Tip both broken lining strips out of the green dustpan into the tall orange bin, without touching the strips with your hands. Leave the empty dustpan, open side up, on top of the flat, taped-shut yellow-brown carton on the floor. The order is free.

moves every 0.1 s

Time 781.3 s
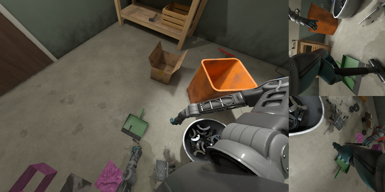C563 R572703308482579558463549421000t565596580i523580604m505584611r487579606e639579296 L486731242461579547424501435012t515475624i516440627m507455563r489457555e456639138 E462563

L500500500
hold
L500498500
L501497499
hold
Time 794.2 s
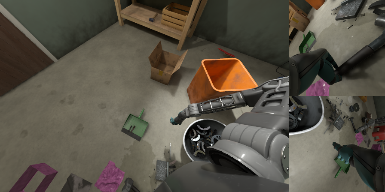C563 R572703308482579558463549421000t565596580i523580604m505584611r487579606e639579296 L471782173470595493452478415012t514474624i515439627m507455563r489457555e455643149 E462563

Lt501500500i500501500
L502502499t500502500i500497500
Lt500503499i499495499
Lt501508499i500488498m500500502r500501503
Lt501508500i500487499m500499504r501503506
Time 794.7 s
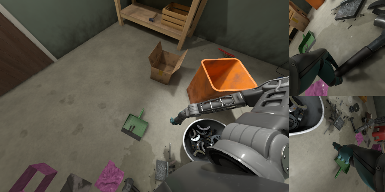C563 R572703308482579558463549421000t565596580i523580604m505584611r487579606e639579296 L471783172470595493452478415024t514482624i515430626m507455564r489457557e455643150 E462563

Lt501501500i500493499m500500505r501502507
Lt501496501i500499500m499500506r500502506
L500498500t501495500i500502500m499501505r500500505
L501495499m500501505r500500503
L501489498m500501504
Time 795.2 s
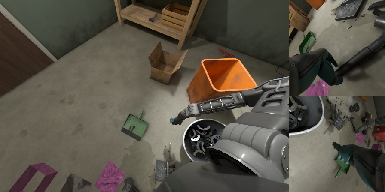C563 R572703308482579558463549421000t565596580i523580604m505584611r487579606e639579296 L471781172470595493453478415022t515479624i515427625m506456572r490459565e455643149 E462563

L500480498m500500502
L498470500500499500500m500500501
L495462504
L491458509501498499500r500500501
L487456515502498498500
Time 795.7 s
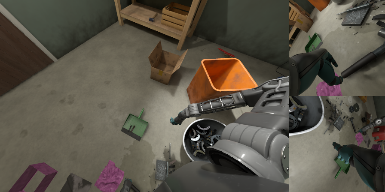C563 R572703308482580558463549421000t565596580i523580604m505584611r487579606e639579296 L469765174471595492454479414022t515479624i515427625m506456574r490459566e446633133 E462563

L482456521503496497500
L478456526504495497500e465472494
L476457528504494497500
L475457529504494497500
L476457528504494497500
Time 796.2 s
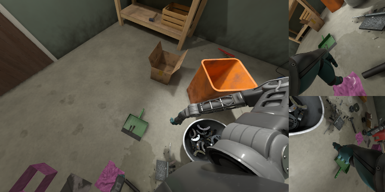C563 R572703308482579558463549421000t565596580i523580604m505584611r487579606e639579296 L458743187476597496462487409022t515479624i515427625m506456574r490459566e430619129 E462563

L475456528504494497500
L475456528503494497500
L475457528503495497500
L476457528504495497500
L476456528504494497500
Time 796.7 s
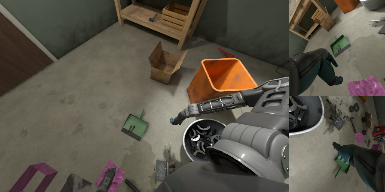C563 R572703308482579558463549421000t565596580i523580604m505584611r487579606e639579296 L446721201481598500470494405022t515479624i515427625m506456574r490459566e418604128 E462563

L477456527504494497500
L477456527504495497500
L477455526504495497500
L477454527504495498500
L477455526504495498500
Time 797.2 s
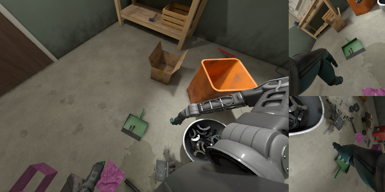C563 R572703308482579558463549421000t565596580i523580604m505584611r487579606e639579296 L434698214485599505479501402022t515479624i515427625m506456574r490459566e412590128 E462563

L477455526504495498500
L477455526504494498500
L477455526505494498500
L477455526505495498500
L477455526504495498500
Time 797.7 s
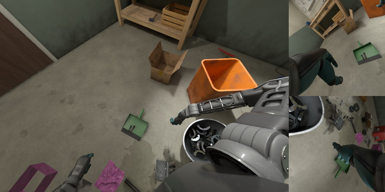C563 R572703308482579558463549421000t565596580i523580604m505584611r487579606e639579296 L423676227488599511489509401022t515479624i515427625m506456574r490459566e410579127 E462563

L478454527504495498500
L478455526504495497500
L479457524504495497500
L480462522503495498500
L485470517503496499500
